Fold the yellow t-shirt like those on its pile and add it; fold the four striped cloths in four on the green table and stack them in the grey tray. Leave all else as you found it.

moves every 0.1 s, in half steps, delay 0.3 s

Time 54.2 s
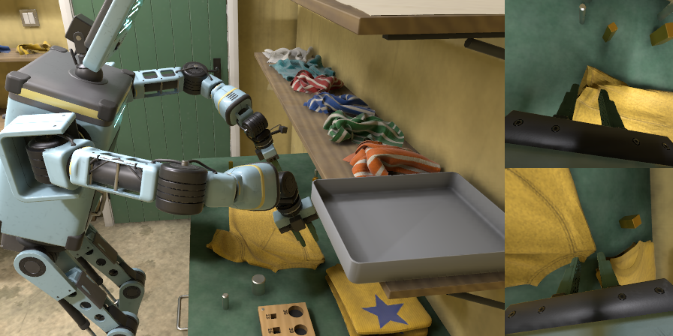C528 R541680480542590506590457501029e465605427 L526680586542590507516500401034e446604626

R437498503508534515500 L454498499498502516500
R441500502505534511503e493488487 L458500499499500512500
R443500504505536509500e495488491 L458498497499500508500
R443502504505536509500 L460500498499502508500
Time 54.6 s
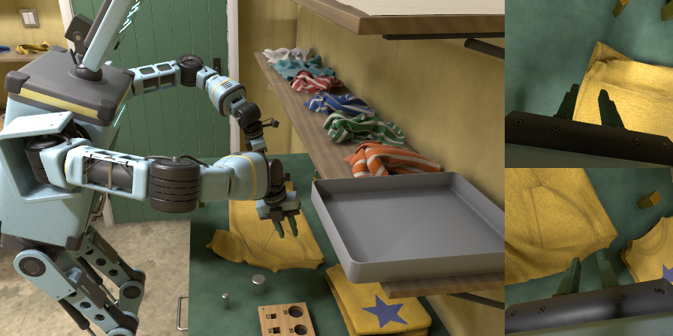C528 R526676481530595503593471477029e463600422 L513676587529595504515500401034e442598632

R445502504505536511500 L462502498499502510500
R445502504505536511500 L462502498499502510500
R445502506505536509500 L464500498499502510500
R445500506505536509503 L466500496499502510500
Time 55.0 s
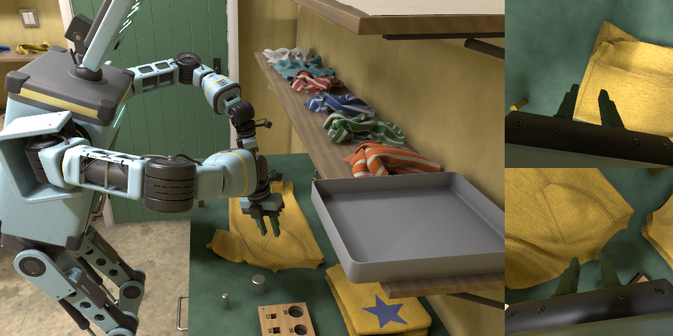C528 R513676481524597500585478452032e462598419 L504675586523597503514500401034e439597635

R447500506503536510500 L468500497499500508500
R449502508503536510500e500496500 L468500499499500508500
R449502510505536509500e500496500 L472500499497502510500
R449500508505536509500 L474500497497502510500
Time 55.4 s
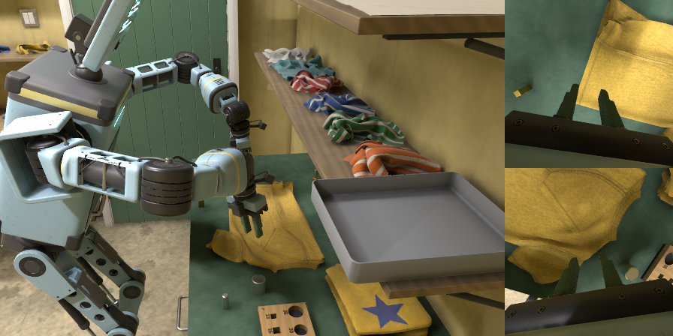C528 R501676483518598497570486430035e461598417 L496676586516599502513500401034e437596638

R451500509505536509500 L476500497499502508500
R453500511505536509500 L478500498499502508500
R453500511505536509500 L482500498499502510500
R455500511505536509500 L484500498499500510500
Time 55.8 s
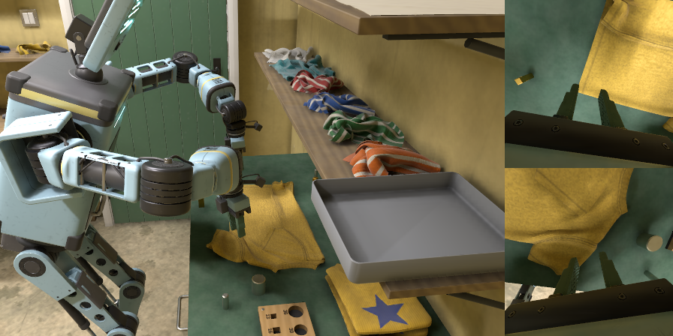C528 R490676485510599497548492413035e460598417 L489676585510600501512500401034e436597639

R461502510503532508500 L488500499499500508500
R469502509503526508500 L492502499499502506500
R477500508503518506500e500496502 L496502502500502504500
R483500506502512504500 L498500500500500504500
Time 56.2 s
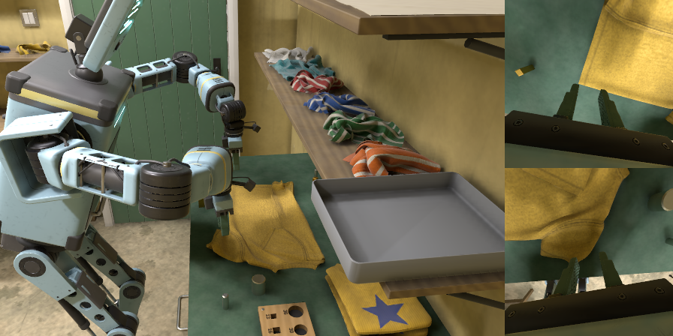C528 R480676487504600498523498403035e460599416 L486676585503600500511500401034e435597640

hold
R498502500500502500500
R500500500
hold
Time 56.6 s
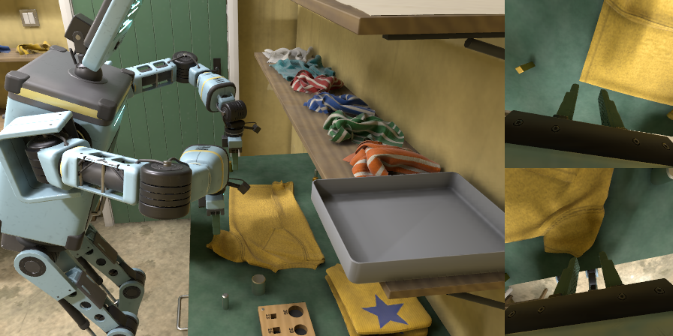C528 R475676489500600500511500401035e460599416 L485676585500600500511500401034e436597640

R500500502500500500503 L500502502
R495506506 L498508502500502500500
R491512511500500500505 L496516502500502500503
R484522518 L496524504498504500500
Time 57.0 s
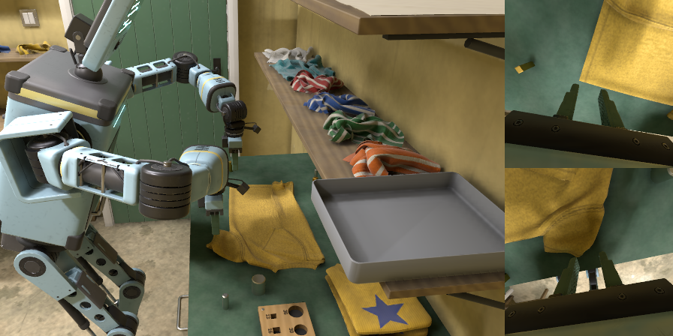C528 R475676489500600500510500401035e460599416 L485676585500600500511500401034e436597639

R481528522 L494532503496504500500e498510504
R481534522 L494536503498504500500
R484536520502498500505 L496538502498506500500
R486540515 L496542502498506500500
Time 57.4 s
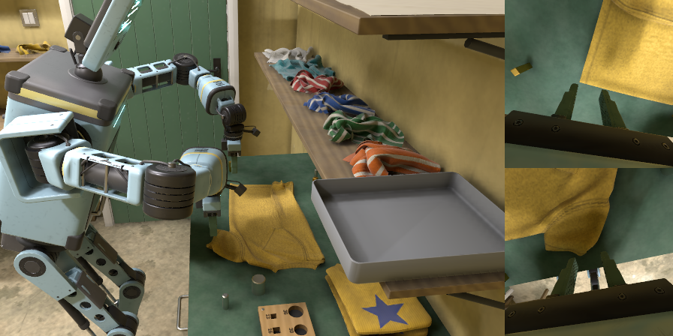C528 R472680492500600500510500401040e461601418 L484680585500600499508499400037e435598640

R491544509 L496542502498504498500
R495544508 L498542500
R498542504 L498540500
R500536502e503514510 L498532500
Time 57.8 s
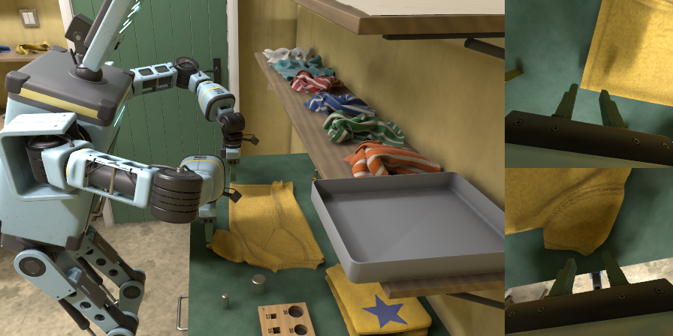C528 R469688495500600500511500401045e463606422 L483689586500600497505497400037e436602640

R500526500 L500522500
R500512500500500500500 L500512500
hold
hold
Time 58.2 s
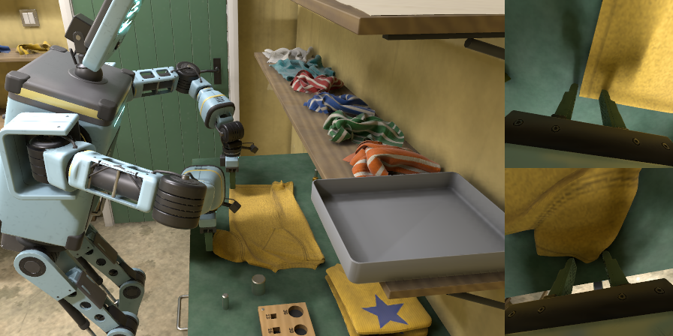C528 R469697496500600500511500401045e464611425 L483696586501600497504497400037e436607639

hold
R500502500 L500502500
R500504500 L500504500
R500506500 L500506500
R500506500 L500506500
R500506500 L500508500
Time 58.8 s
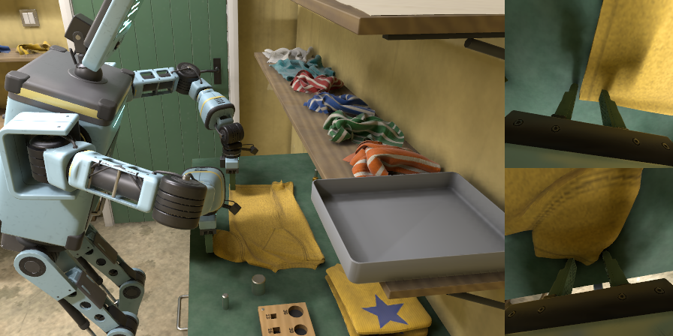C528 R469698496500600500511500401045e464612425 L483698586501600497504497400037e436608639

R500506500
L500508500
hold
hold
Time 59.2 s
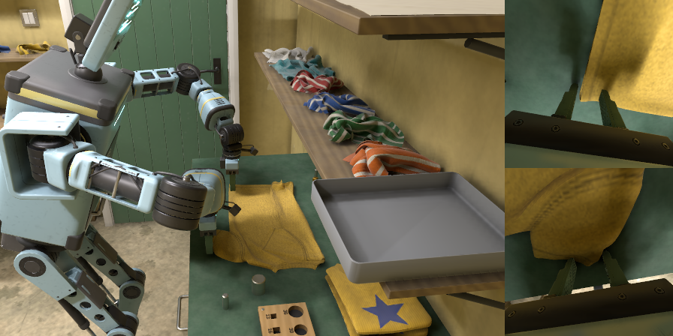C528 R469699496500600500511500401045e464613426 L483698586501600497504497400036e437608639

R500502500500500502492 L500508500500500502496
R500504500 L500506498
R500504500498500500490 L500506500502500500494
R500504498 L500506498
R500506496498500500493 L500506498502500500494
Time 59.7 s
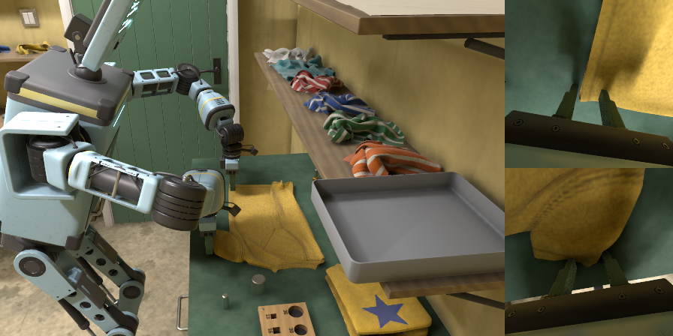C528 R469699496500600501511501401041e464613426 L483698586500600496504496400032e437608639

L500506496
R500506496498500502493 L500506498502500500495
L498506496
R501506494498502500493 L498506496500500502494
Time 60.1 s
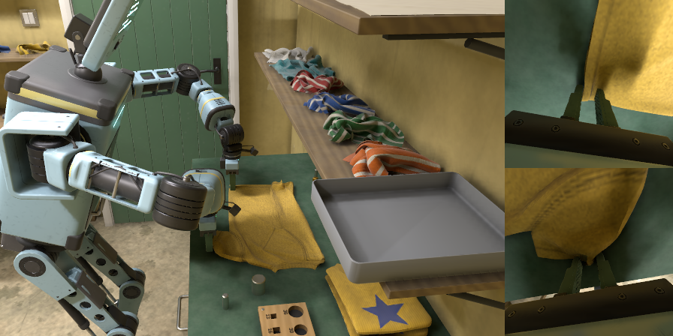C528 R469699497500600501511501401024e464613426 L483698585501600496504496400021e437608638

L499506494500500502500
R501506494498500500496 L500506496500500500497
hold
R501506494498500502495 L500506496
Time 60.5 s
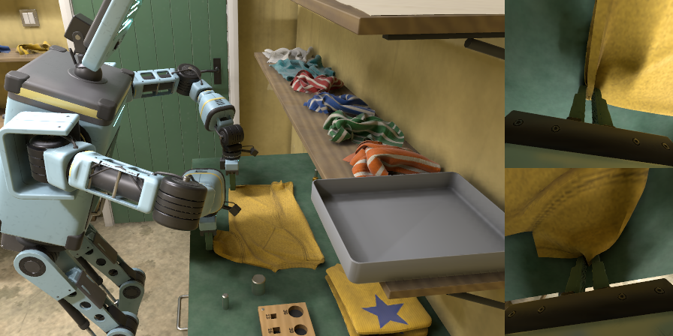C528 R469699497500600501511501401011e464613426 L483698584500600496503496400011e437608638

hold
L498506496
hold
R501508494
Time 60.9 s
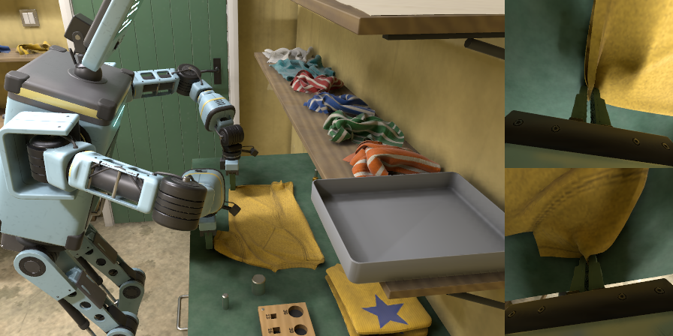C528 R469699497500600501511501401003e464613426 L483698583501600496503496400007e438608637

hold
R501506494
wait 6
R501508494
hold
R501506494
hold
hold
hold
hold
hold
R501508494
hold
hold
R501506494
hold
hold
hold
hold
R501508494
hold
R501506494
hold
hold
hold
R501508494
hold
hold
R501506494
hold
hold
hold
hold
R501508494
hold
hold
R501506494
hold
hold
hold
R501508494
hold
hold
R501506494 L500504498
hold
R501504494 L500502498
R501502494
L500500498
R500500496 L500498498500500500495
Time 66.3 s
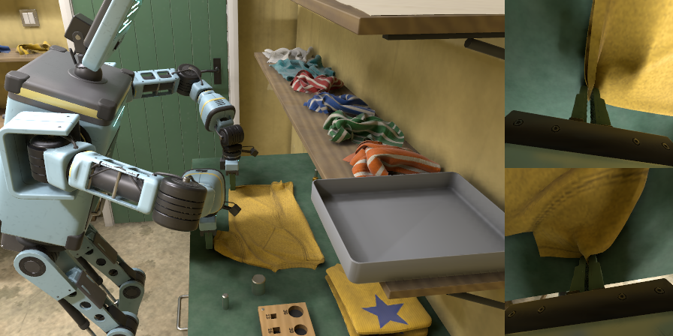C528 R469699497500600501511501401003e464613426 L483698583501600496503496400007e438608637

hold
hold
hold
hold
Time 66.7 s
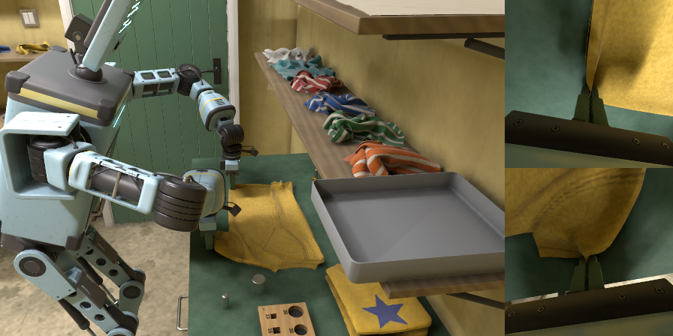C528 R469699496500600500511500401003e464613425 L483698583501600496503496400002e438608637

hold
R494496497 L498500500502498500500
R487490495 L498496502
R481482492 L498494504504500502500
R479474492500500498500 L498492504504500502500
R487462493 L500488504504500502500
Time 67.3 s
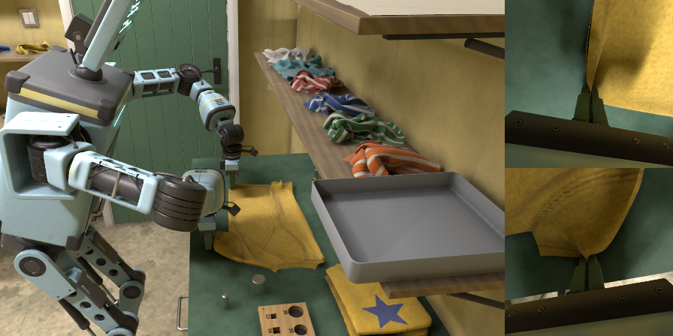C528 R468698496500600500511500401003e464613425 L483698583501600497504497400002e438608637

R499450494498500496500 L499484506504500502500
R513448495499500494500 L504484504502500504500
R522448498501500492500 L506486503499500506500
R528452499501500492500e499466494 L508488503499500506500
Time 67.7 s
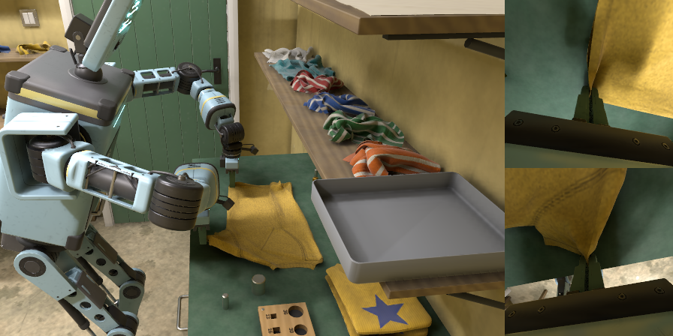C528 R465691494501600500511500401003e463610422 L482695584499600500504500400002e438607637

R534454502501500492500 L508488503500500504500
R538456502501500492500 L508490501502500504500
R544458503501502490500 L512488501500500504500
R548464501499502490500 L512490501500500504500
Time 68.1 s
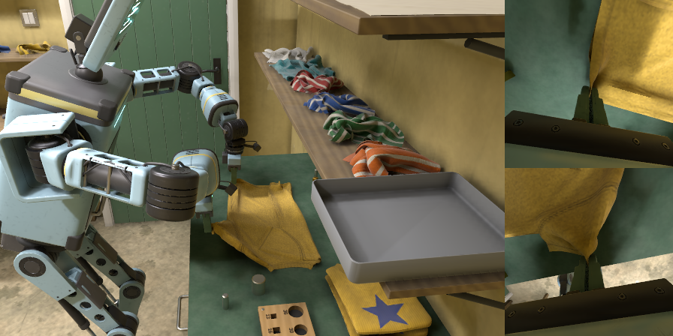C528 R470680494507600501511500401003e462603420 L484692585495600499504500400002e438606637

R550468503499500490500 L512492501500500504500
R552472506501500488500 L514492502502500504500
R556478504501500488500e501486506 L514494502499500506500
R558488504501500488500e503490508 L514496502499500506500
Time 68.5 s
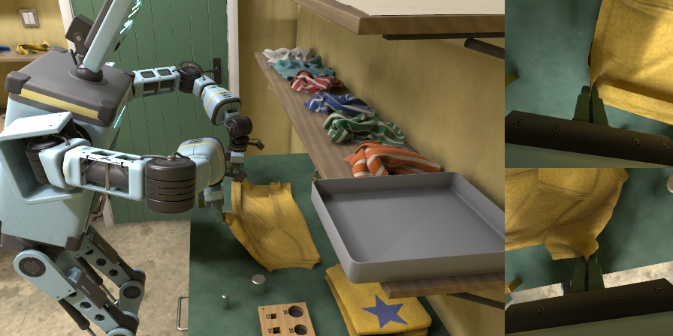C528 R479671494514599501510499401003e462598420 L486690585492600499504499400002e439605636

R560496505501500488500e505500511 L514498504500500504500
R560500505501500488500e505502511 L516500504500500504500
R562500505501500488500e505504509 L518498502499500506500
R560500505501500488500e505504509 L516500502501500506500
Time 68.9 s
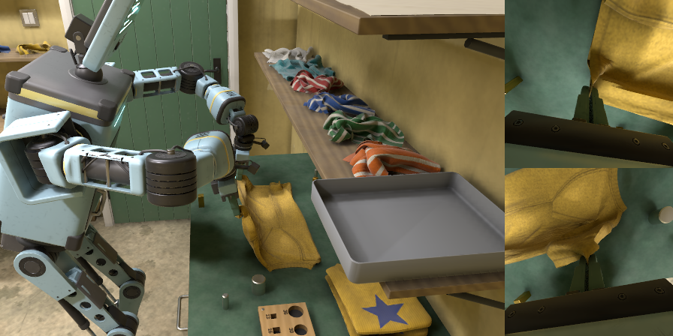C528 R492667496523597502510500401003e462595421 L489688585488599499504499400002e441605633

R560502507501500488500e507504513 L514502502501500506500
R560502507502500486500e506504515 L518498502499500506500
R558510506501500488500e507512513 L516502502
R556518506501500488500e508514517 L516504502500500504500
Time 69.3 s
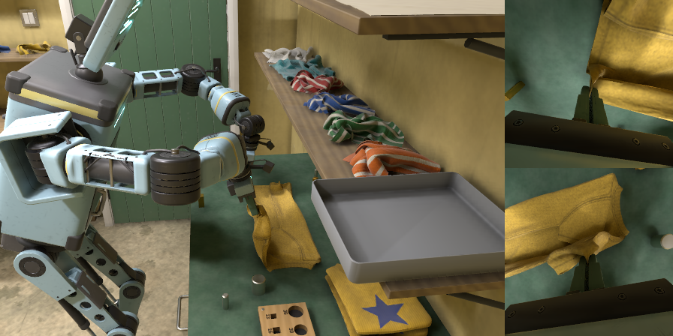C528 R505667496531595503510500401003e464596424 L492688586484599499504499400002e443606630

R552524506501500488500 L514508502
R550530505501500490500 L512508501500500504500
R548534505501500490500 L510508501502500504500
R546536503501500490500 L512508501502500504500
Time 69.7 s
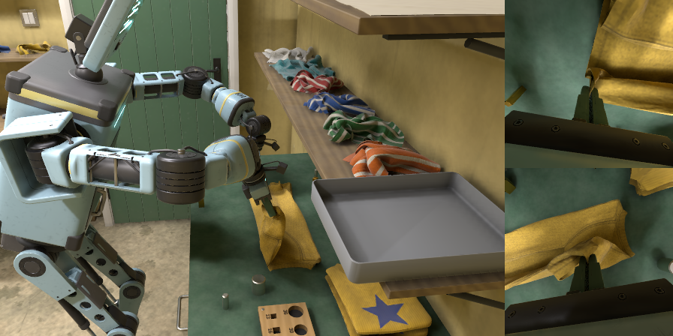C528 R518670498539592504510500401003e465598428 L496689586480598498504499400002e446608626

R544536505501500490500 L512508501
R542538505 L510510501500500502500
R542538505 L510512501500500504500
R540540504 L510514501
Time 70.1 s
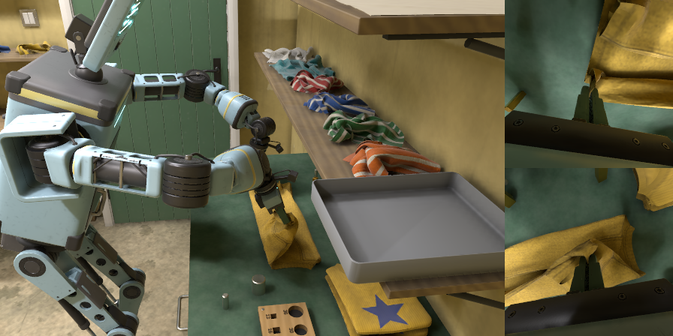C528 R528678499545589504510500401003e467604432 L499690586477597498504499400002e448610623

R536542504 L508512501500500502500
R530538501 L506512501
R524532501e503516525 L504510500500500502500
R518524502 L504508500
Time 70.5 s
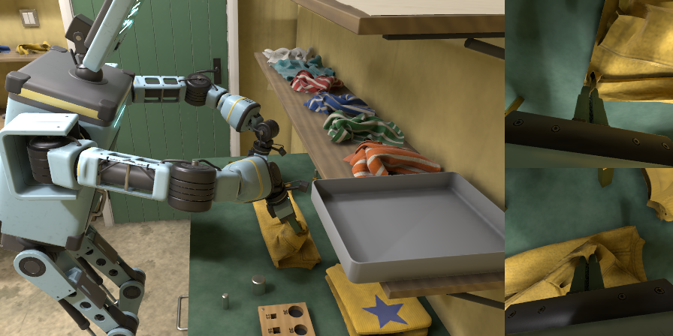C528 R537687500547588505511500401003e469610438 L501693586475597497504498400002e449612619

R512516501 L502506500
R506510501
L500502502
hold
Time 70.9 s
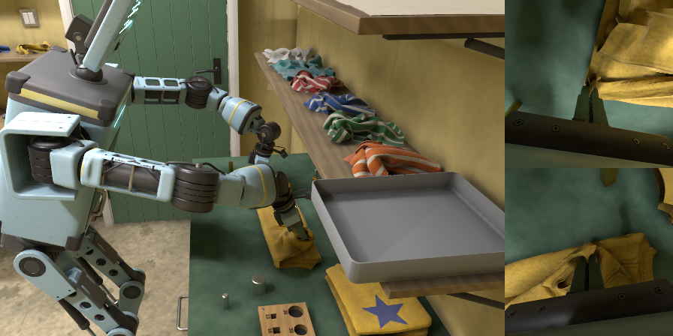C528 R542693501547588505511500401003e469615444 L502695586474597497505498400002e450614617

hold
R498500498 L500500500
R494494499 L498498500
R488486503500500502500 L496494500
R479480504500500504500 L492492499502500498500
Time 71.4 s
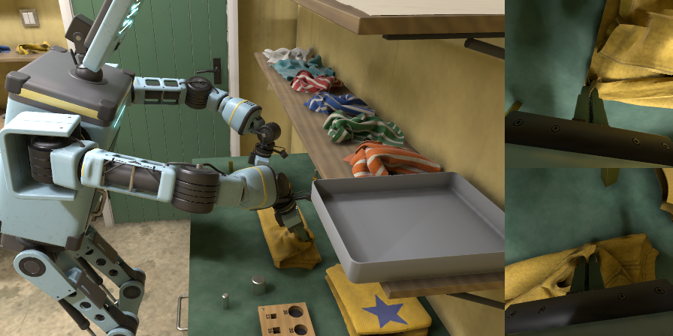C528 R542694501547588505510500401003e469616445 L502695586474597497505498400002e450615617

R471474505499500506500 L490488497502500496500
R463468506499500506500 L489486495501500494500
R455464507499500508500 L487484495501500494500
R451462507499500508500 L484486496501500494500
